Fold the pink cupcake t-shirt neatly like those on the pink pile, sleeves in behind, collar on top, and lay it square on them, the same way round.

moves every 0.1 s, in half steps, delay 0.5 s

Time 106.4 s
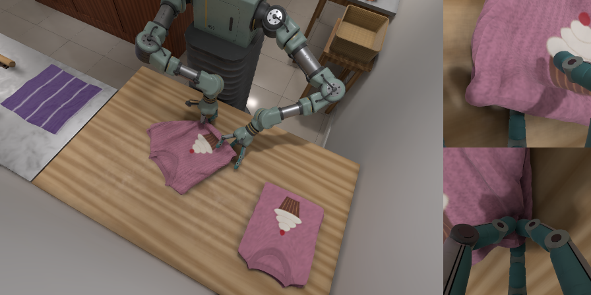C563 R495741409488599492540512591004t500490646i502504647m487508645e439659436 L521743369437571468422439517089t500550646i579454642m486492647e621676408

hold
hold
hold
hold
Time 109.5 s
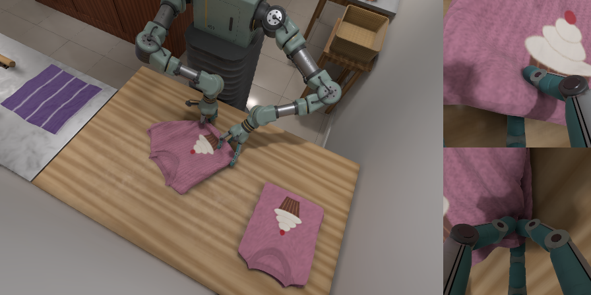C563 R495741409488599492540512591004t500490646i503504647m487508645e439659436 L517743373437571468422439517059t500514648i579454642m495494646e618678407

hold
R496488500 L496488500502500501500
R490478497 L490480497503500499500
R486468493502500501500 L486472493504500497500
R484464492 L483466489504500497500
R482460491 L481464489504502495500
R480456490501500503500 L481460489506502496500
R479452488 L479456488506502496500
R478448485503500504500 L479454488506500496500e476472475
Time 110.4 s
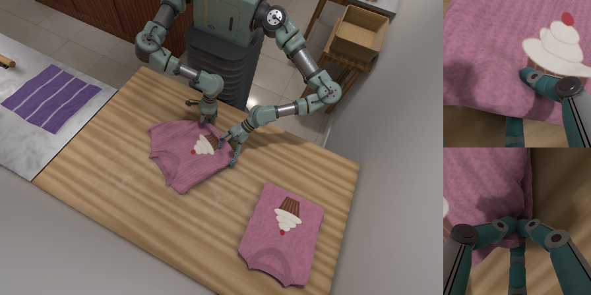C563 R494740409488599492540512591004t500490646i503504647m487508645e439658436 L516742373437571468422439516059t500512648i579454642m495492646e618678407

R477444487 L477452487506500496500
R476442486503502504500 L476450486507502495500
R474440485 L476448486509502495500
R473436482503502504500 L476444486509502495500
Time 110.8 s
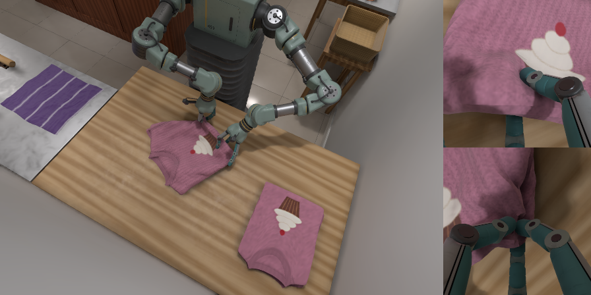C563 R491733407488599493540511591004t500490646i503504647m487508645e437652437 L513736370439573471421440515059t500512648i579454642m495492646e615674403

R473434482503500504500 L477442487509502495500
R473430482503500504500 L475440488507502495500
R472428480503500504500 L477440489510500494500
R472426480503498504500 L477438489512500494500
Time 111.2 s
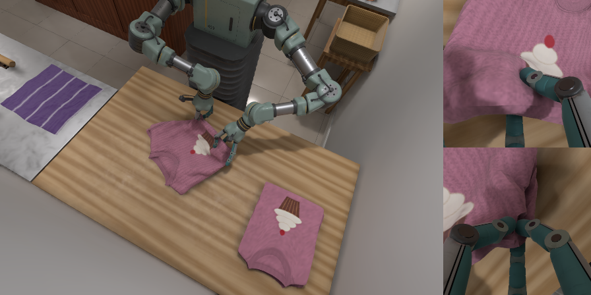C563 R488726404486599495540510591004t500490646i503504647m487508645e435647437 L510730368440575474420441513059t500512648i579454642m495492646e612671400

R470424479504496506500 L478438491513496495500
R471426482504492506500 L479440492514496498500
R479444488504494506500 L484454497512496499500
hold
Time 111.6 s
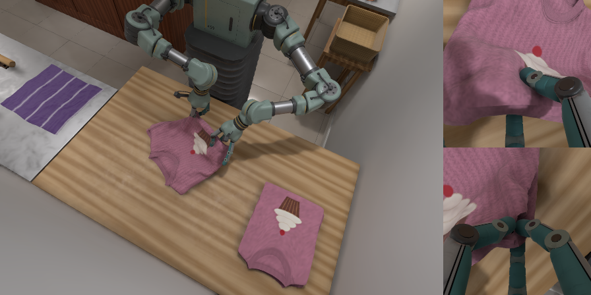C563 R484716401484599496540510591004t500490646i503504647m487508645e434640438 L507722365442578478419443511059t500512648i579454642m495492646e608666397

hold
hold
hold
hold
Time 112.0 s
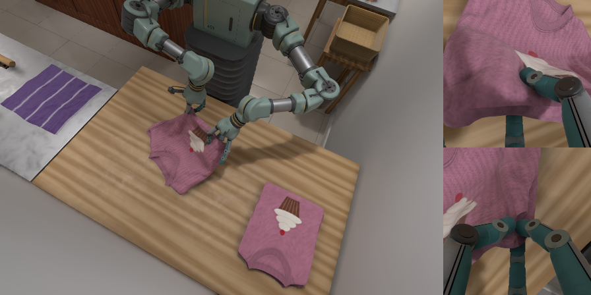C563 R479704397482598498538509592004t500490646i503504647m487508645e435631440 L503712363444581483417444506059t500512648i579454642m495492646e603661394

hold
R489472495501496503500 L492478498504496500500
R479446488502492505500 L485458495512494499500
R469422481503490508500 L478438491516492499500
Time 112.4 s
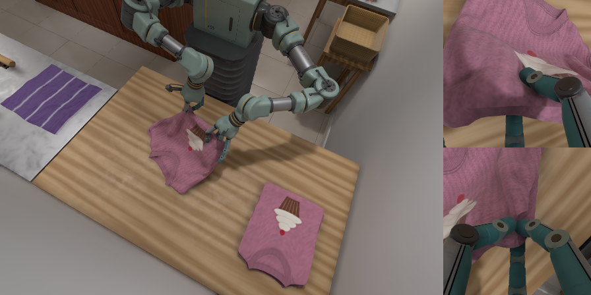C563 R478700396480598499537509593004t500490646i503504647m487508645e435628440 L502709363444582485417444504059t500512648i579454642m495492646e602660393

R468416480505488509500 L478434491519492498500
R468414480506488510500 L479432492519490498500
R470414479506488510500 L478432494519490498500
R471414477506488510500 L483432494519490498500
R471414477505488509500 L484434497519490498500
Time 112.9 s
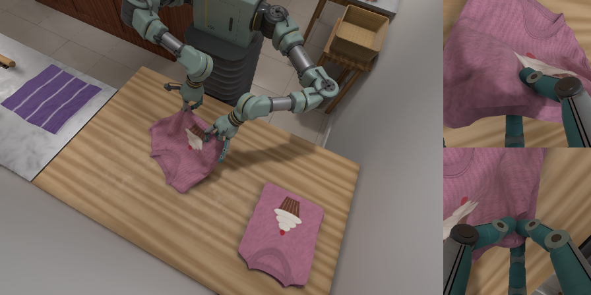C563 R476696395478598499534509593004t500490646i503504648m487508645e436626441 L501706362445582487417444500059t500511648i579454642m495492646e601659392

R475416474505488509500 L488436497519490498500
R476416475505488509500 L489436499521490499500
R482420473504484511500 L496436500520484501500
R485420471501478512500 L501436503519478502500
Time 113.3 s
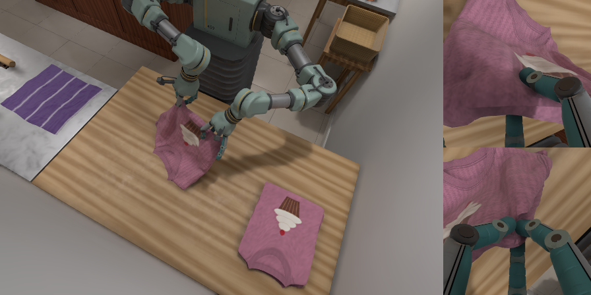C563 R471682391473596500528507596004t500490646i503504648m487508645e439616443 L497696361446584493417446490059t500511648i579454642m495492646e596654390

R491420469498472513500 L508434506517470502500
R494416466497468512500 L514432509516466503500
R499418466495466511500 L519432511516466503500
R500422467495464511500 L521436512516466503500e520472510
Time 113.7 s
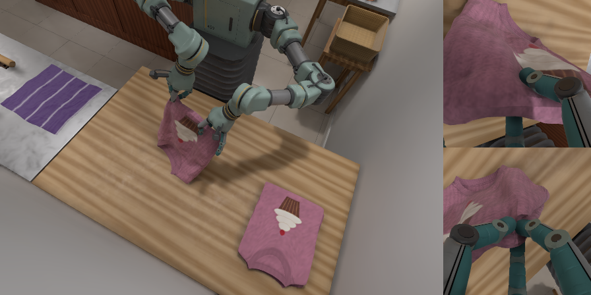C563 R467669386469595501521505598004t500490646i503504648m487508645e446609445 L496686360447585500417448479059t500511648i579454642m495492646e591649388

R503430466495466511500 L521442512516466503500
R503440466497466512500 L520450514514466502500
R502454468495468511500 L516462517514466502500
R501466470495466511500 L512472517513466502500
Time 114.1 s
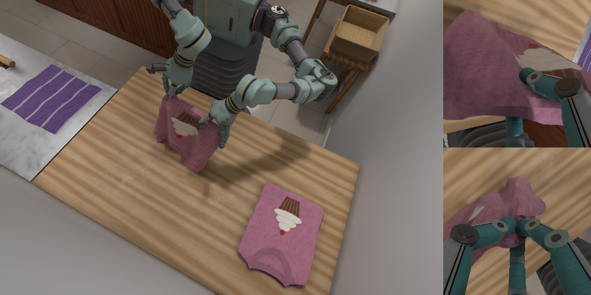C563 R465655379462593495503507600004t500490646i503504648m487508645e456602446 L497674360445584499424450458059t500511648i579454642m495492646e592643388

R501476471492466507500 L508482515512466503500
R501482474493466505500 L504486515507466503500
R501486474492468503500 L504490515507468503500
R502488477492470503500 L502490514505468503500
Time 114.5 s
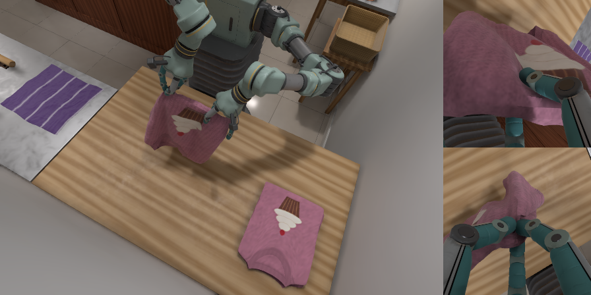C563 R466646373459590486486508599004t500490646i503504648m487508645e462601447 L500667362444583496433453443059t500511648i579454642m495492646e594640390

R501490479492470503500 L504492515505470503500
R501490479492472503500 L502492514505470504500
R502492481492472503500 L502494514503472504500
R502492481493474501500 L500494513504474502500
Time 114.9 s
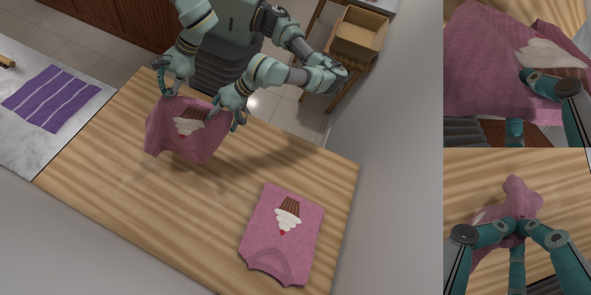C563 R466642368459588476467511594004t500490646i503504648m487508645e463600447 L502664363444582490447455428059t500511648i579454642m495492646e597638391

R503494484493476501500 L501494512504476502500
R502494486493476501500 L498494513504478502500
R504496487495478502500 L499496511504478502500
R502494487495480502500 L499496511504480502500
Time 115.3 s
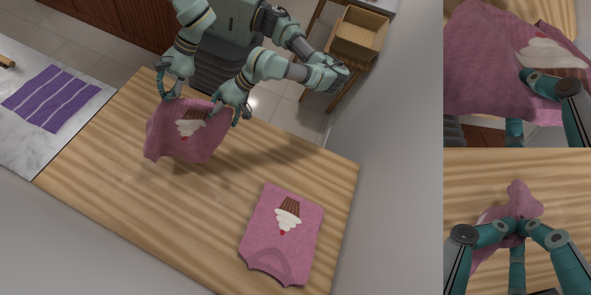C563 R467640362463586465451514586003t500490646i503504648m487508645e460600447 L502663365445582482462457418059t500511648i579454642m495492646e599638392

R503496490495482502500 L499496511504482502500
R502496492495486502500 L499498511502486501500
R502498496497490501500 L500498509502490501500
hold
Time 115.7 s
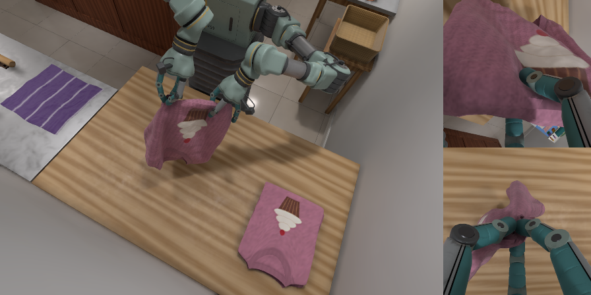C563 R468640359467584457439516578003t500490646i503504648m487508645e456600448 L503663366447581477474458413059t500511648i579454642m495492646e599638392

R498496504
hold
L498496504
hold
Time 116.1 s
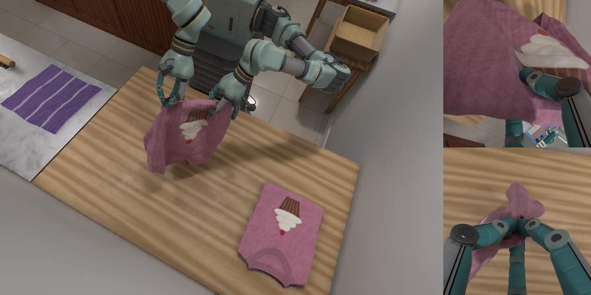C563 R469640356470583452433517572003t500490646i503504648m487508645e455601448 L503663367448581473482459410059t500511648i579454642m495492646e599637392

hold
hold
R497496507 L498496504
hold
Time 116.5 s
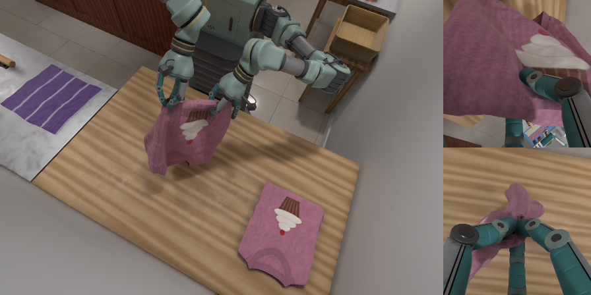C563 R469640356471583452432517571003t500490646i503504648m487508645e455601448 L503663367448581473483460410059t500511648i579454642m495492646e599637392

hold
hold
hold
hold
hold
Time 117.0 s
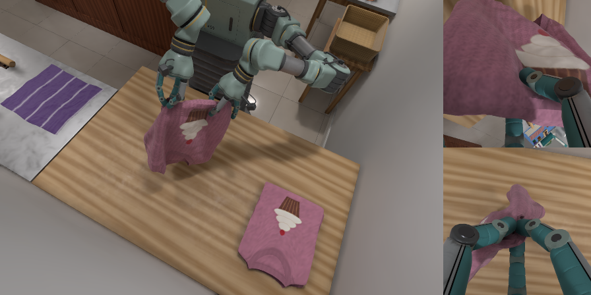C563 R469640356471583452432517571003t500490646i503504648m487508645e454600448 L503663367448581473483460410059t500511648i579454642m495492646e598637392

hold
R496498500496498498500 L496496500
R489498495494496495500 L489496495498498499500
R481500484488494492500 L480498486
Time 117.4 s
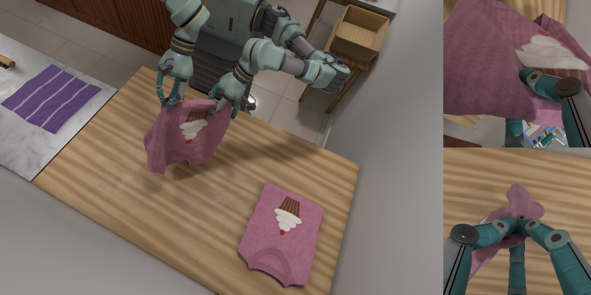C563 R468639357471583452432517571003t500490646i503504648m487508645e454600448 L502663367448581473483460410059t500511648i579454642m495492646e598637392

R471500473485492490500 L472498475497496496500
R463500462480488486500 L465500467496494494500
R458502453477486484500 L459500460495494493500
R453502446474484481500 L453500455495492493500
R450504443471482482500 L448500451495492493500
R447502439469482481500 L447500450495492493500
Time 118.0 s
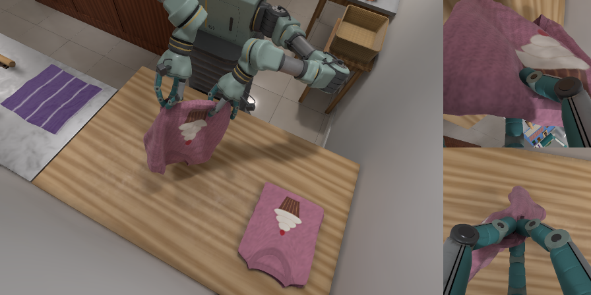C563 R467640355474582449431522569003t500490646i503504648m487508645e450602448 L501663366449581473484459410059t500511648i579454642m495492646e596637391

R447504439468480480500 L447502448495492493500
R450502443470482479500 L448500451495492493500
R453502446472482480500 L454500453495492493500
R458502453475484483500 L457500459
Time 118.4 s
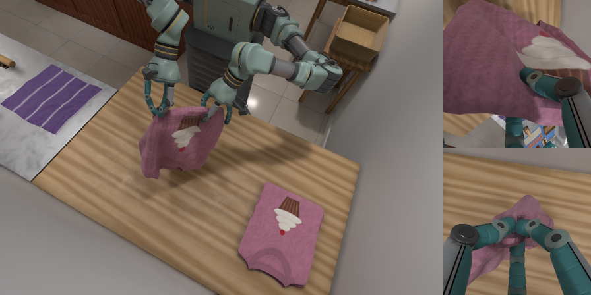C563 R462640347484578439429533562003t500490646i503504648m487508645e443606447 L495663359452583470485458410059t500511648i579454642m495492646e589635389

R464502460477488484500 L464500465495494496500
R472502471481490489500 L472500475
R480500481486494491500 L481498484497496496500
R488498492 L490496493
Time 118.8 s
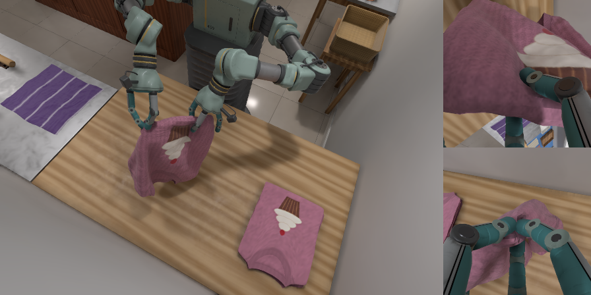C563 R453641335501566425428552546003t500490646i503504648m487508645e431617446 L486664349458584465487457411059t500511648i579454642m495492646e575633386

hold
hold
hold
hold
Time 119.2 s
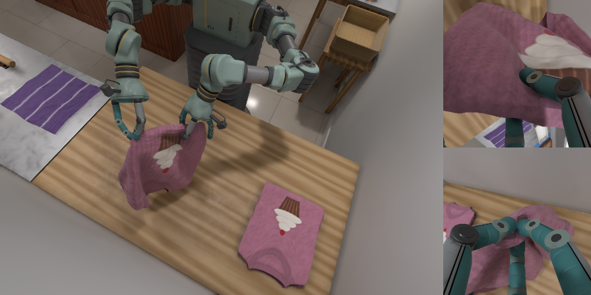C563 R448642328511558419430562535003t500490646i503504648m487508645e429623444 L481664343461584463489455411059t500511648i579454642m495492646e569632386

hold
hold
L500498504
hold
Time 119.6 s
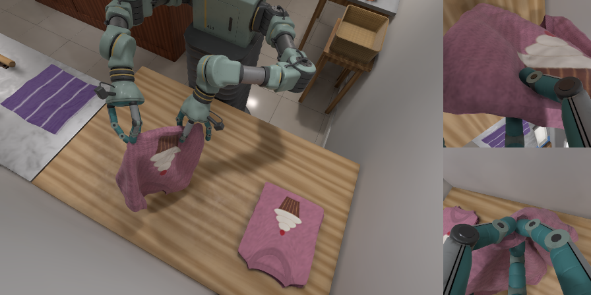C563 R447642326513555417431565532003t500490646i503504648m487508645e429626444 L480664342462584462489455411059t500511648i579454642m495492646e567632386

hold
hold
hold
hold
hold
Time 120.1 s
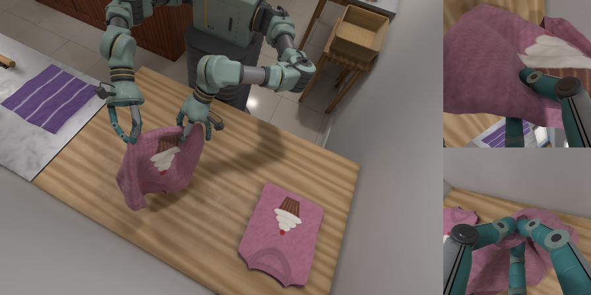C563 R447642326513555417431565532003t500490646i503504648m487508645e429626443 L480664342462584462489455411059t500511648i579454642m495492646e567632386

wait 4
R497508516 L496508513498500499500
R491518527 L490518524498502499500
R484528537501500498500 L485528535497502496500
R480532541 L480532541497504496500
R480536546503500499500 L478536545498504495500
R479540548503500499500 L477540549
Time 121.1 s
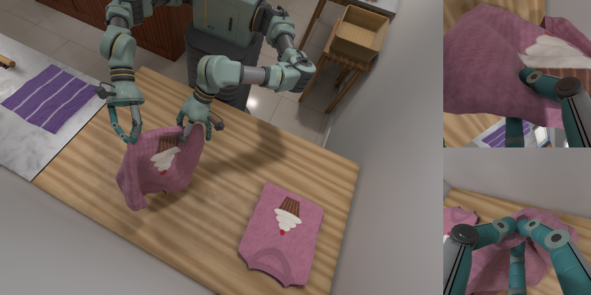C563 R447642326513555417431564532003t500490646i503504648m487508645e429626443 L480664342462584462489455411059t500511648i579454642m495492646e567632386

R480544550 L477544551498504495500
R477546553504498497500 L477548553498504495500
R476548555504498497500 L475550557498506495500
R475550557 L474552558498504495500
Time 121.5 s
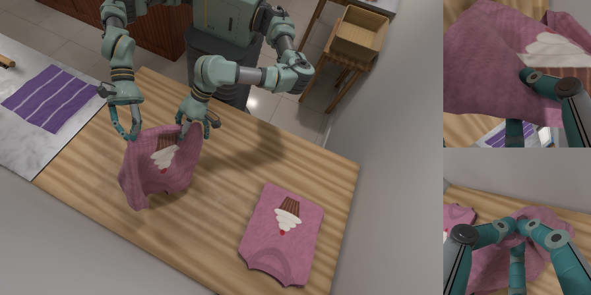C563 R444647331513555418431565532003t500490646i503504648m487508645e419627448 L477670348463584461487454412059t500511648i579454642m495492646e566634385

R474552558503500499500 L473554560498506495500
R475554561505500498500 L472556562499506493500
R474556563 L471558564499506493500
R473558565505500498500 L470560566499504493500
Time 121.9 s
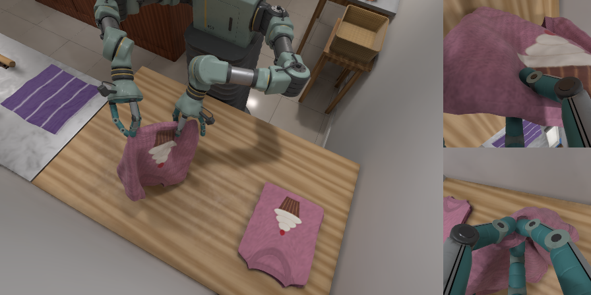C563 R441654338514557419431564533003t500490646i503504648m487508645e412629452 L474677354464585461484454413059t500511648i579454642m495492646e564636385

R470560566 L469564569498504495500e450522502
R470562568505500498500 L468564571496506494500e445524504
R470564568 L467566573496506494500
R471564568505498498500 L467566573497506492500
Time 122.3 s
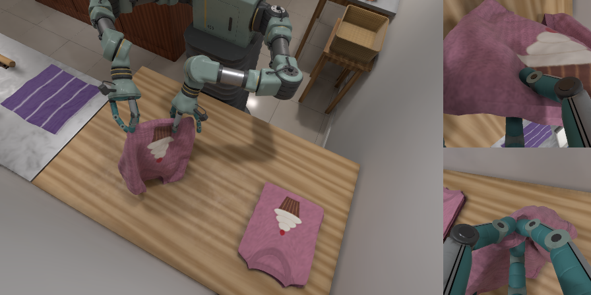C563 R436664348514558420432564535003t500490646i503504648m487508645e401634461 L468687365466586462479454414059t500511648i579454642m495492646e559640384

R471566568 L467568573499506493500
R471566570505498498500 L468568571497506492500
R471566570505500498500 L470568572496506494500
R471566570505500498500 L471564570496506494500
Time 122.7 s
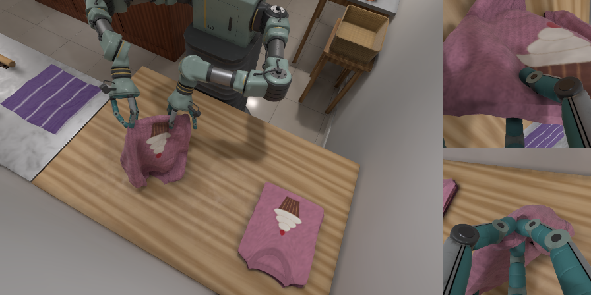C563 R432673357515560421432564536003t500490646i503504648m487508645e395638467 L464696374468587461476453415059t500511648i579454642m495492647e553643384

R469566569505500498500 L473562569498506495500
R469566569 L472560567499506493500
R467566568504500497500 L473560565499506493500e434520526
R469566569505500498500 L472558562497506492500e430514530
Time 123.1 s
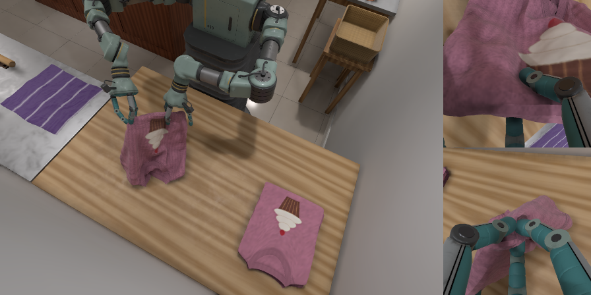C563 R426686369516562423432563537003t500490646i503504648m487508645e386645479 L457709387471587461471453417059t500511648i579454642m494492647e540649386

R468564567505500498500 L475556561496506494500e432504531
R468562567505500498500 L477554558496506494500e432504534
R467562564505500498500 L479550552496506494500e440508533
R465558563 L482542547499506493500
